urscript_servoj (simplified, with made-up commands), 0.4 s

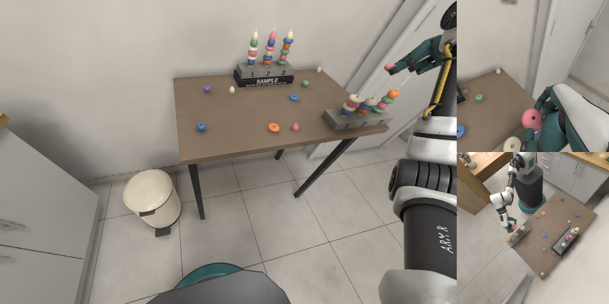R joints 73 56 82 33 -99 52, 567 -618 202, 40 23 -89, 48 -88 0, 21, tips 17 21 107, 17 71 108, 6 44 66, -10 41 59, -21 41 53. Torso joints 138. Base. Head -14 37. Camera 206 -26 409, 59 -19 -79, -24 -97 6
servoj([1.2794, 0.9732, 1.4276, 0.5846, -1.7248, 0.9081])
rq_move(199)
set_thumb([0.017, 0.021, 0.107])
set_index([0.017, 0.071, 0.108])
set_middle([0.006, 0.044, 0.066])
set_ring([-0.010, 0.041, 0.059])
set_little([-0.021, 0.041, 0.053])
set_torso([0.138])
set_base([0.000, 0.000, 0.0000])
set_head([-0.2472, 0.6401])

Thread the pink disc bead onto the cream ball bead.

servoj([1.2205, 1.0633, 1.3726, 0.6186, -1.6447, 0.9453])
rq_move(238)
set_thumb([0.017, 0.024, 0.105])
set_index([0.017, 0.067, 0.107])
set_little([-0.021, 0.040, 0.054])
set_base([0.000, 0.000, 0.0001])
